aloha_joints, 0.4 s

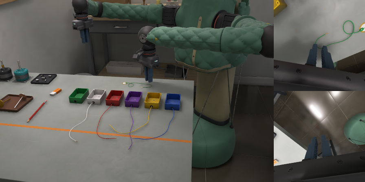R joints 95 59 -78 112 98 -103 134, 703 -315 145, 0 0 -100, -98 -18 0, 12. L joints 104 49 -100 123 97 -86 -110, 633 159 40, 0 0 -100, -6 -100 0, 13. Torso joints 453. Camera 1377 1035 569, -54 -71 -46, -78 62 -4
[1.808, 0.852, -1.740, 2.148, 1.699, -1.496, -1.922, 0.12, 1.650, 1.025, -1.360, 1.951, 1.707, -1.802, 2.335, 0.11, 0.453]

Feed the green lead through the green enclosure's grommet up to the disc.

[1.798, 0.856, -1.729, 2.147, 1.694, -1.499, -2.571, 0.12, 1.651, 1.025, -1.360, 1.951, 1.708, -1.803, 2.334, 0.11, 0.452]
